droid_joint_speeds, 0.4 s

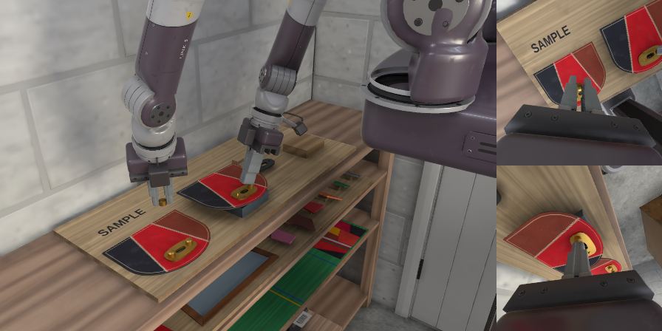R joints -25 36 71 54 -109 -13 72, 413 29 72, 14 30 -94, -90 44 0, 0. L joints 17 28 68 61 58 21 66, 461 240 119, 25 -25 -94, -68 -74 1, 14. Torso joints 876. Base. Camera -61 722 539, 50 -73 -46, -83 -56 -1

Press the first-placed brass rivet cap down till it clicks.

[0.00, -0.03, -0.01, 0.04, 0.00, 0.00, 0.00, 1.00, 0.00, -0.01, 0.00, 0.01, 0.00, 0.00, 0.00, 1.00, -0.001, 0.000, 0.000, 0.000]
